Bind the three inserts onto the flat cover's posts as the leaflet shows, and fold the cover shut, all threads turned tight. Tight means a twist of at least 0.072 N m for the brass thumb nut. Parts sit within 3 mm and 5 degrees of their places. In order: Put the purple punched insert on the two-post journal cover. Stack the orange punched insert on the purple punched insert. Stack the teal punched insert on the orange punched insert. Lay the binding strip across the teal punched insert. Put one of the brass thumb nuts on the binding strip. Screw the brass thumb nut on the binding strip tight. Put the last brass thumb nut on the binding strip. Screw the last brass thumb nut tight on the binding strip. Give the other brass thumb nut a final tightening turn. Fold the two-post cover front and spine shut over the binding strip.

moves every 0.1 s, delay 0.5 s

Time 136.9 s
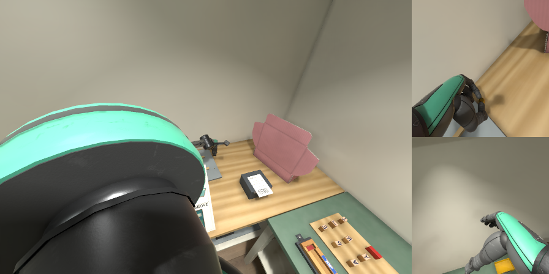C538 R638492188534560573594476475096t515488623i521606624m504606625r487607622l472604602e553526113 L516659411515599505485507401002t518467607i518442608m507456567r490459560l479460554e449581329 E558538

B475508509
B468510511
B462512513
B455514515
B450516517
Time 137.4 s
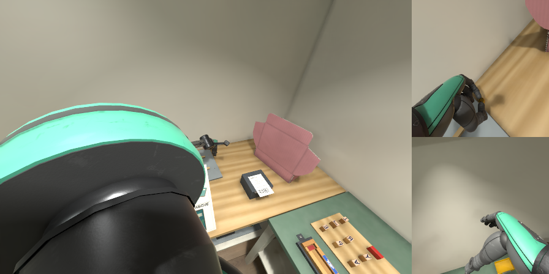C538 R638493188534560572594477475096t515488623i521606624m504606625r487607622l472604602e551526113 L515660411515599504484507401002t518467607i518442608m507456567r490459560l479460554e447581329 E558538

B446517519
B443518520
B440518521
B438519521
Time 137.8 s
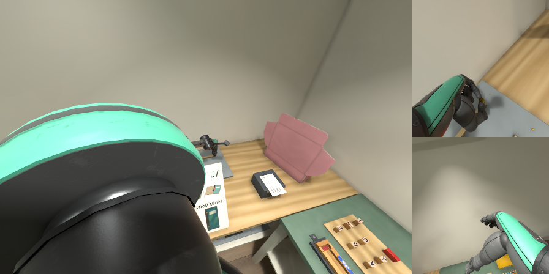C538 R638492188534560573594476475096t515488623i521606624m504606625r487607622l472604602e552526113 L515660411515599504485507401002t518467607i518442608m507456567r490459560l479460554e448581329 E558538

B437519522
B438519522
B439519521
B441518520
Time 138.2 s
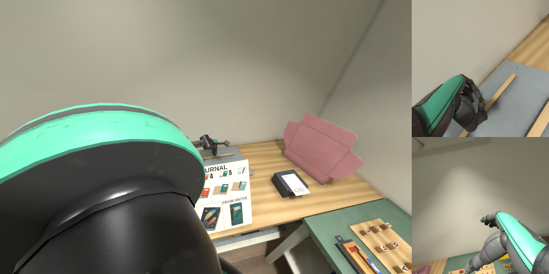C538 R638492188534560573594476475096t515488623i521606624m504606625r487607622l472604602e550526113 L516660411515599504485507401002t518467607i518442608m507456567r490459560l479460554e444581328 E558538

B444517519
B448516518
B453515516
B458513515
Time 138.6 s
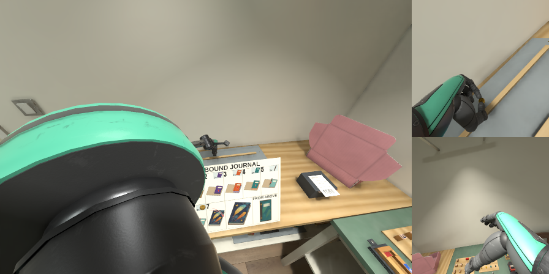C538 R638492188534560573594476475096t515488623i521606624m504606625r487607622l472604602e551526113 L516659411515599504485507401002t518467607i518442608m507456567r490459560l479460554e445581328 E558538

L502500500500500501500 B464511513
B471509510
L502500500 B479507507
B486505505
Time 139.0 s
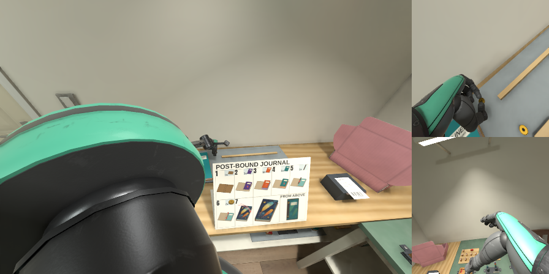C538 R638492188535560573594476475096t515488623i521606624m504606625r487607622l472604602e552526113 L516659411515599505485507401002t518467607i518442608m507456567r490459560l479460554e446581328 E558538

L502501501
hold
hold
hold
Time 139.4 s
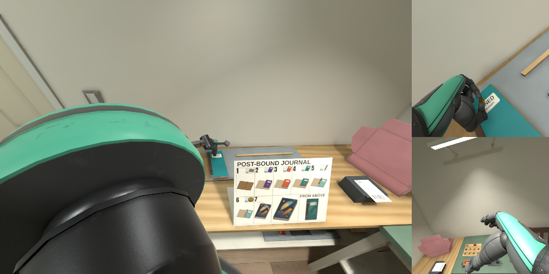C538 R638492188535559573594476475096t515488623i521606624m504606625r487607622l472604602e553526114 L516659411515599505484507401002t518467607i518442608m507456567r490459560l479460554e448581329 E558538

hold
hold
L499499500
R500502500
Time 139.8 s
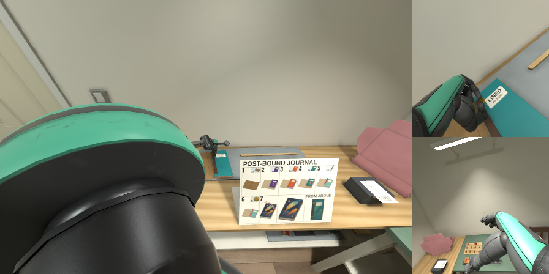C538 R638492188535560573594476475096t515488623i521606624m504606625r487607622l472604602e553526113 L516659411515599505484507401002t518467607i518442608m507456567r490459560l479460554e449581329 E558538

R502505500e498503500 Le497502501
R502508500e498506500 Le495504502
R500510500e499509500 Le494506503
R499511500e499511500 L500497500e493505503
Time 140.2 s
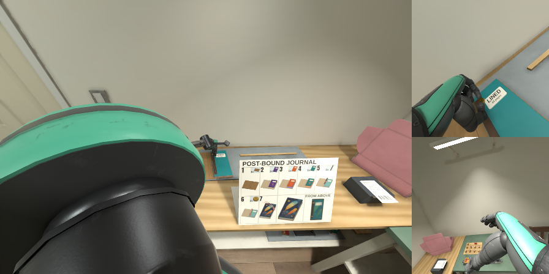C538 R638492188534560573594476475096t515488623i521606624m504606625r487607622l472604602e553526114 L516659411515599505484507401002t518467607i518442608m507456567r490459560l479460554e449581329 E558538

R499514500e499513500 Le492506503
R500516500e499516501 Le492507504
R501518500e500518501 Le492507505
R501519500e499519501 Le492507505
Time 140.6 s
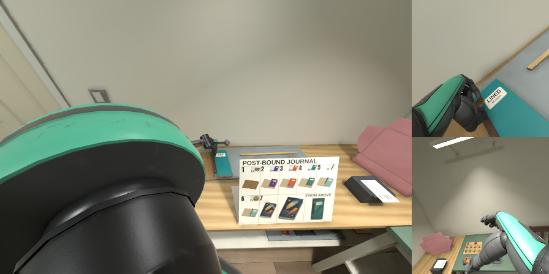C538 R638493188534560573594476475096t515488623i521606624m504606625r487607622l472604602e551526113 L515657411514599505484507401002t518467607i518442608m507456567r490459560l479460554e447580330 E558538

R500520500e498519501 Le492506505
R500521500e497519501 Le492506506
R500521500e498520501 Le492505506
R500522500e499521501 L500499500e493505506
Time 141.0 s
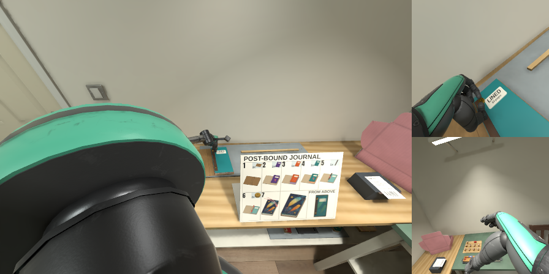C538 R637492188534560573594476475096t515488623i521606624m504606625r487607622l472604602e550526113 L514650410515599505485507401002t518467607i518442608m507456567r490459560l479460554e443576331 E558538

R500522500e498520501 Le494505505
R500521500e498519501 Le494505504
R500519500e499519502 Le495505504
R500518500e500520502 Le495507503
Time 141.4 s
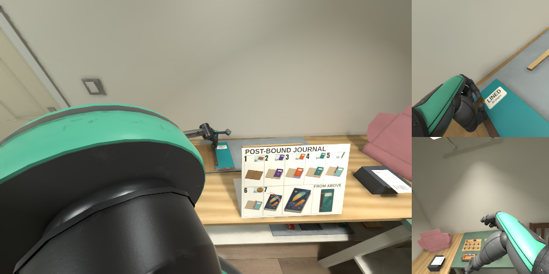C539 R636492187534560573594476475096t515488623i521606624m504606625r487607622l472604602e547525112 L513641409515599505485507401002t518467607i518442608m507456567r490459560l479460554e438570332 E558538

R500517500e501520502 L500500500e495511501
R500515500e502519503 L500500500e496513500
R499513499e501516502 Le497512499
R499510499e500512501 Le498510499
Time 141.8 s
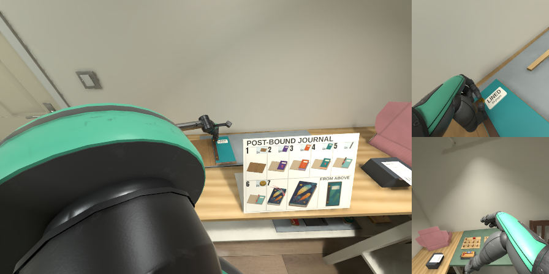C540 R633493185534560573594476475096t515488623i521606624m504606625r487607622l472604602e544524111 L511632408515599505485507401002t518467607i518442608m507456567r490459560l479460554e433563332 E558538

R499507499e499508501 L500500500e499507499
R499506500e499505501 Le499506500
Re499503500 L500501500
R500501500
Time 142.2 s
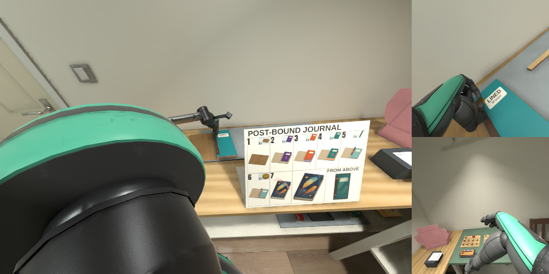C540 R631491184534560573594476475096t515488623i521606624m504606625r487607622l472604602e542522111 L508623407515599505485507401002t518467607i518442608m507456567r490459560l479460554e430558331 E558538

hold
hold
hold
L499501500500499500500
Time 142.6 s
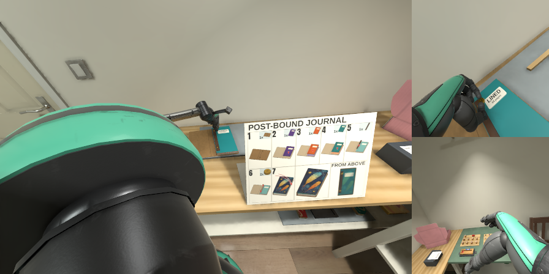C541 R629489183534560573594476475096t515488623i521606624m504606625r487607622l472604602e541522110 L507619406515599505485507401002t518467607i518442608m507456567r490459560l479460554e427558330 E558538

L492501502500490500500
L486501504500481500500
L483502504500477499500
L484503504500478499500
L487506504500486500500
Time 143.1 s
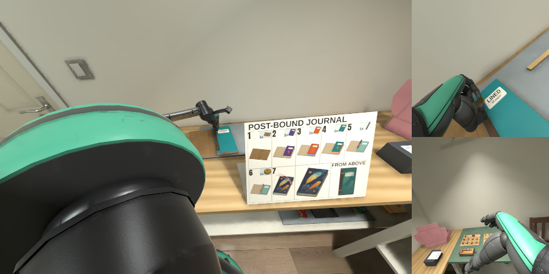C541 R629490183534560573594476475096t515488623i521606624m504606625r487607622l472604602e541522110 L507619406515599505485507401002t518467607i518442608m507456567r490459560l479460554e428558330 E558538

L489509504
L492508502
L496504501
L499501500
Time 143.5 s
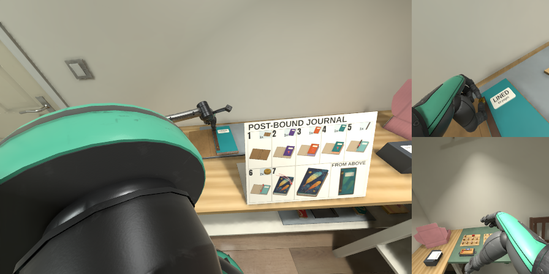C541 R629490183534560573594476475096t515488623i521606624m504606625r487607622l472604602e541522110 L501620407514599509512507401002t518467607i518442608m507456567r490459560l479460554e428561329 E558538

hold
L500500500
hold
hold
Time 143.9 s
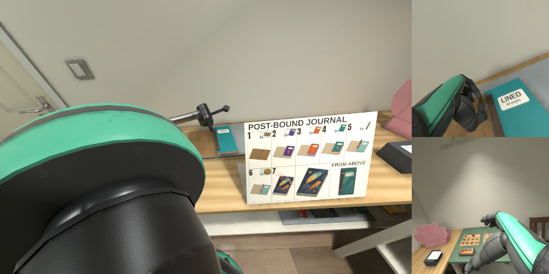C541 R629490183534560573594476475096t515488623i521606624m504606625r487607622l472604602e541522110 L497622409513599510520507402002t518467607i518442608m507456567r490459560l479460554e428562328 E558538

L504501500498500500500
L507502499496499501500
L509502499495499501500e509491511
L508502500495499501500
L506501500496500500500
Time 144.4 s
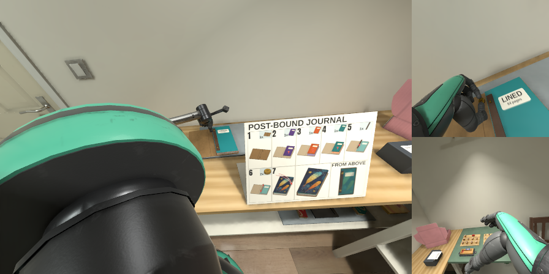C541 R629490183534560573594476475096t515488623i521606624m504606625r487607622l472604602e541522110 L497623409513599510520507402002t518467607i518442608m507456567r490459560l479460554e428562328 E558538

L504501500497500500500
L501502500
L500502500
L499503500
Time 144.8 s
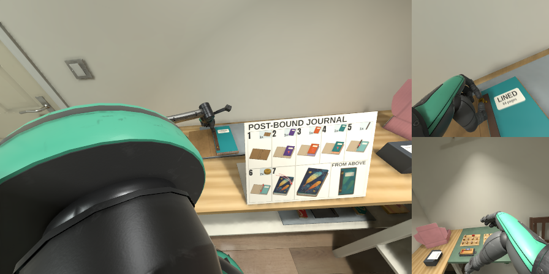C541 R629490183534560573594476475096t515488623i521606624m504606625r487607622l472604602e541522110 L500624408511599503521501402002t518467607i518442608m507456567r490459560l479460554e432559332 E558538

L499503500
L500503500
L500503500
hold
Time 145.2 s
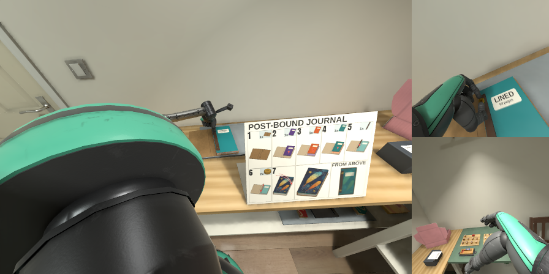C541 R629490183534560573594476475096t515488623i521606624m504606625r487607622l472604602e541522110 L501624408511599501521498402002t518467607i518442608m507456567r490459560l479460554e433559333 E558538

hold
hold
L500502501501520500500t501495498i501505497
L501502501502540500500t501494498i501506497m500499498r499499498l500499499
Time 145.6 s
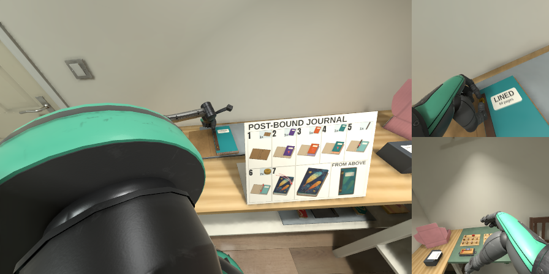C541 R629490183534560573594476475096t515488623i521606624m504606625r487607622l472604602e541522110 L501625408511599501521498402002t518467606i518442608m507456567r490459560l479460554e433560333 E558538

L500502501503544499500t501493497i501507496l500499498
L500502501502539498500m500500497r500499497e491487498
L501502501502536499500m500500498r500499498l500499498
L501501501502533499500m500500498
L500501502502532498500
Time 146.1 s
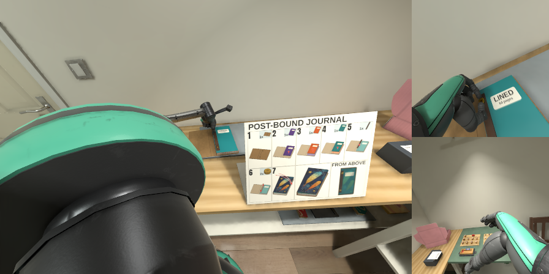C541 R629490183534560573594476475096t515488623i521606624m504606625r487607622l472604602e541522110 L501625408512599499502499400002t518466606i518442608m507456567r490459560l479460554e429557332 E558538

L500501502502531498500
L500501502502532498500
L500501501501533498500
L501501501501532497500t499495498i501506497
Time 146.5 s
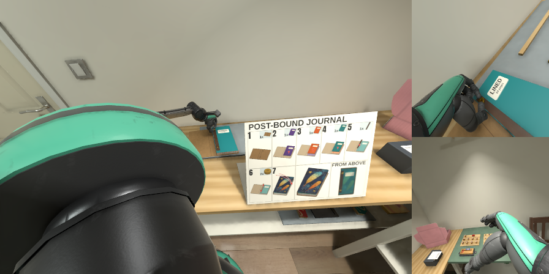C541 R629490183534560573594476475096t515488623i521606624m504606625r487607622l472604602e541522110 L501626409511599495447502415002t518466606i518442608m507456564r490457557l478458552e428553332 E558538

L501501500500523498500t500499499i501502499
L501500500500513499500t500501500i500499500
L500500500500503500500t500502500
L500500500500495500500t499503500i499497500
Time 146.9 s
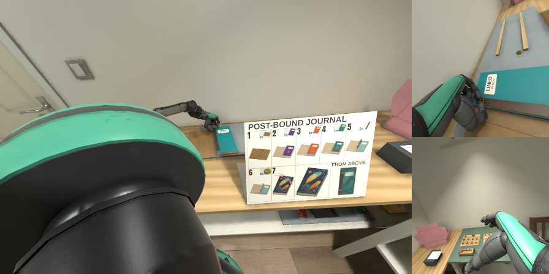C541 R629490183534560573594476475096t515488623i521606624m504606625r487607622l472604602e541522110 L501625409511599492419504442002t519466606i518442608m507455563r490457556l478458551e432557334 E558538

L500500499500483500500t500503500e481499491
L500500499500473500500t500503500i500496500e473502483
L499500499500468500500t500501500i500496500m500501505r500501502l501502502
L499498499500466500500m500500506r500503504l500501503e476490488
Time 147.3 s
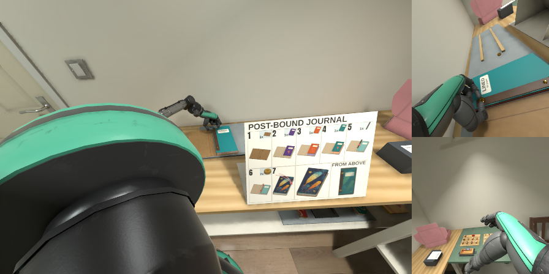C541 R629490183534560573594476475096t515488623i521606624m504606625r487607622l472604602e541522110 L502625409510599488404507473003t519467606i519442608m507455563r490457556l478458551e441562336 E558538

L500499498500467499500t499500501m500500506r500502506l501502506e482495489
L500500498500467499500m499500506r500501504l500501504e490512486
L500501499499465500500t499500500m499501505e498525485
L500500499500461500500r500500502l500500502
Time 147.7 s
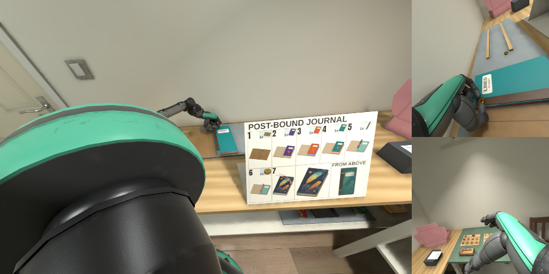C541 R629490183534560573594476475096t515488623i521606624m504606625r487607622l472604602e541522110 L502626409513599491416506447009t519470606i518438608m507455563r490457556l478458551e432561331 E558538

L499501499500457500500m500500502r500500502
L499500499500452500500r500500502
L500500499499448500500r500500502l500500502
L501500499499446501500r500500502
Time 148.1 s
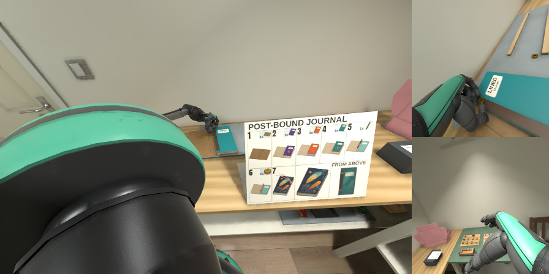C541 R629490183534560573594476475096t515488623i521606624m504606625r487607622l472604602e541522110 L501626408515599499450506413010t518470607i518435608m506456571r490459562l479460557e427565326 E558538

L501501499499445501500
L501501498499445501500
L502501497499447501500
L503501497499462501500
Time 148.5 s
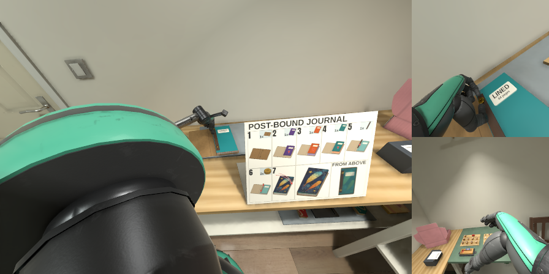C541 R629490183534560573594476475096t515488623i521606624m504606625r487607622l472604602e541522110 L501625408514599509513507401009t517470606i518435608m506457574r490459564l478460558e435576324 E558538

L503502498498479501500
L500502499498491501500
hold
hold
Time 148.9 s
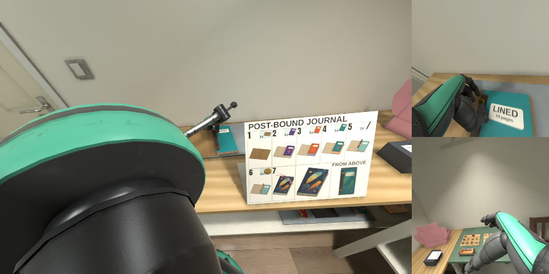C541 R629490183534560573594476475096t515488623i521606624m504606625r487607622l472604602e541522110 L501625408504599516580506440009t517470606i518435608m506456574r490459566l478460560e459584328 E558538

hold
L499499500t500498500i500503500
L498499500t500495500i500505500
Li500505500
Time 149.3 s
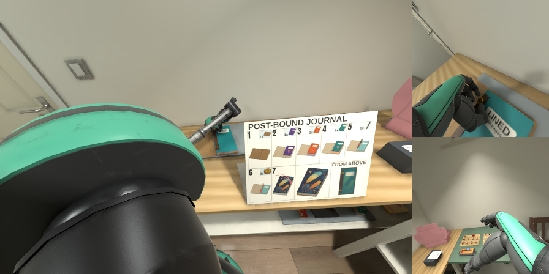C541 R629490183534560573594476475096t515488623i521606624m504606625r487607622l472604602e541522110 L501626408499599515594507465009t517470606i518435608m506456574r490459566l478460560e467584329 E558538

L499500500500501500500t500501500i500505500
Lt500501499i500501499
L500500500500502500500t501499499i501503498m500500499r500500499l501500499
L500500500500505500500t501495498i501504497m500500497r500500497l501500497
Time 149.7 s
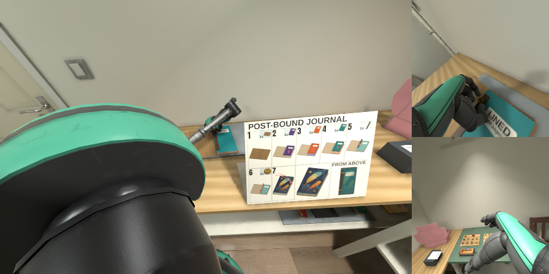C541 R629490183534560573594476475096t515488623i521606624m504606625r487607622l472604602e541522110 L501626408499599515593507465007t517469606i518437608m506457574r490459566l478460560e467584329 E558538

L500500500500511500500t501495498i501505497
L499500501501527500500t500494498i501506498m500500497r500500497e463497496
L498500502501544500500m500500497r500500497l501500498
L498500502500553500500m500500497l501500498
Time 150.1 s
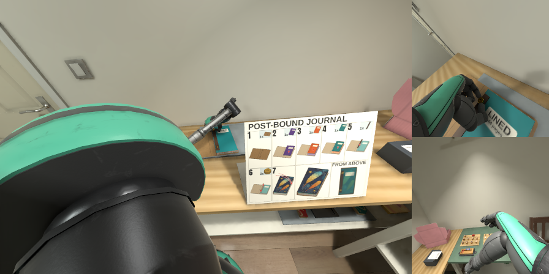C541 R629490183534560573594476475096t515488623i521606624m504606625r487607622l472604602e541522110 L500626408499599515593507464005t517468606i518440608m506457574r490459566l478460560e466584329 E558538

L500500501500554500500m500500497r500500497l500500498
L501500501500554500500m500500497r500500497l500500498
L501500501500554500500m500500497l500500498e459471494
L501500501501550500500m500500497r500499497l500499498
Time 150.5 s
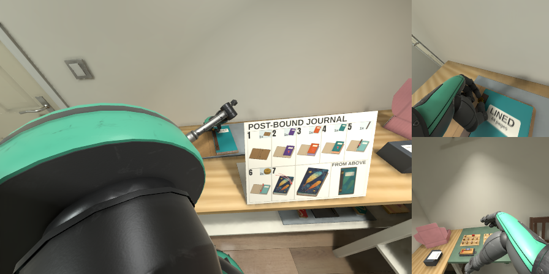C541 R629490183534560573594476475096t515488623i521606624m504606625r487607622l472604602e541522110 L500626408504599515573507432003t518467606i519442607m506456570r490460562l479460557e452583327 E558538

L501500501501546499500
L501499501500542499500i501506497m500499498l500499498
L501499502500538499500
L501499503501535500500r499499499l500499499
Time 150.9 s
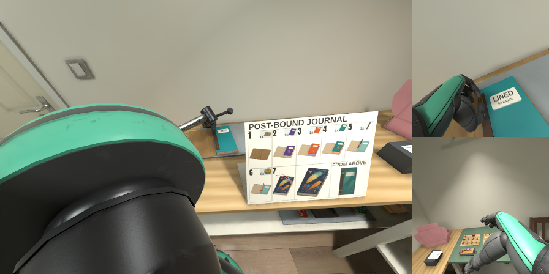C541 R629490183534560573594476475096t515488623i521606624m504606625r487607622l472604602e541522110 L501626408512599508512506401002t517466606i519441608m506456567r490460559l479460554e435576324 E558538

L500499503501534500500
L501499502500534499500
L501500501500535499500r500499499
L501500501500531499500t500497498i500503498
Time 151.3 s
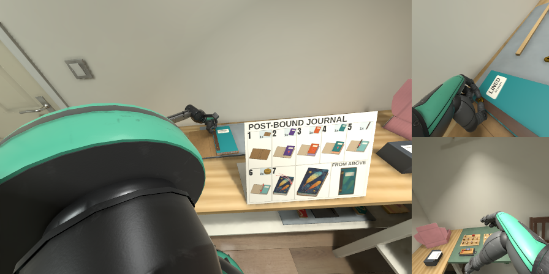C541 R629490183534560573594476475096t515488623i521606624m504606625r487607622l472604602e541522110 L501626408514599498449506414003t517466606i519441608m506456564r490459557l479459552e427563326 E558538

L501499500500520499500t500499500i500501500r500501500
L501499500500509500500t500501500i500499500r500501500
L500499500500500500500t500502500i500498500e500496502
L500499499499490500500t500503500i500497500e489497496
